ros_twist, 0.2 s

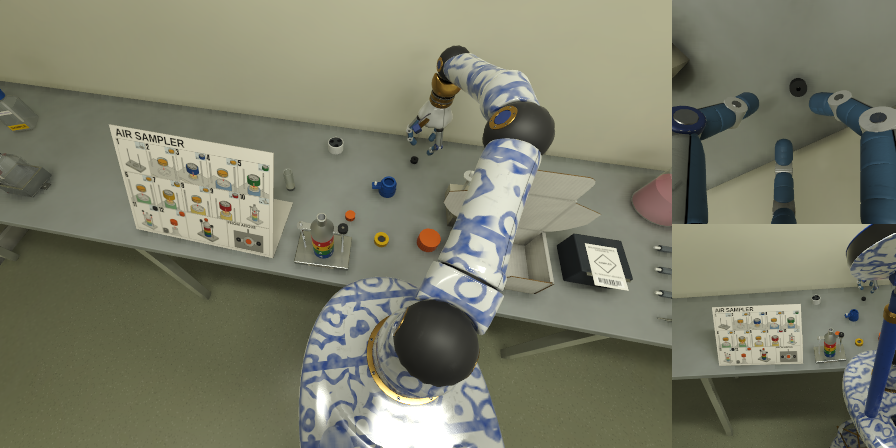R 644 -195 109, 0 0 -100, 98 18 0, 50, tips 0 -33 147, 28 17 147, -28 16 147. Base. Head -6 60. Camera 6 144 780, 50 -5 -87, -10 -99 0

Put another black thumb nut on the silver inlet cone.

twist: {linear: {x: 0.080, y: 0.022, z: -0.160}, angular: {x: 0.00, y: 0.02, z: 0.17}}
gripper: {position: 0.050}
thumb: {thumb_x: 0.000, thumb_y: 0.000, thumb_z: 0.000}
index: {index_x: 0.000, index_y: 0.000, index_z: 0.000}
middle: {middle_x: 0.000, middle_y: 0.000, middle_z: 0.000}
cmd_vel: {linear: {x: 0.000, y: 0.000}, angular: {z: 0.00}}
head: {pan: 0.00, tilt: 0.00}
